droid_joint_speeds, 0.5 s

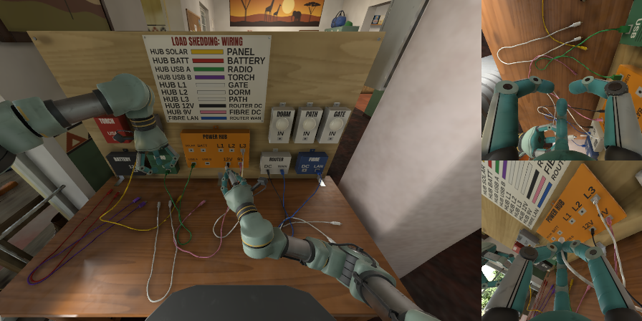R joints 42 18 -69 123 -12 -79 -101, 545 43 234, 93 35 7, 13 -13 -98, 1, tips 0 -8 146, 7 5 146, -8 5 147. L joints 110 43 -99 88 143 -116 -65, 535 270 269, 0 0 -100, 85 52 0, 26, tips 0 21 132, 19 -10 133, -18 -10 132. Torso joints 360. Base. Head 0 36. Camera 114 2 610, 81 0 -59, 0 -100 0

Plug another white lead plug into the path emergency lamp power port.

[0.02, 0.46, 0.26, 0.15, 0.26, 0.02, 0.04, 0.94, 0.000, 0.000, 0.000, 0.000, 0.000, 0.000, 0.000, 0.000, 0.000, -0.01, 0.02, 0.01, 0.00, -0.02, 0.00, -0.03, 0.82, 0.000, 0.000, 0.000, 0.000, 0.000, 0.000, 0.000, 0.000, 0.000, 0.000, 0.000, 0.000, 0.000, 0.00, 0.00]
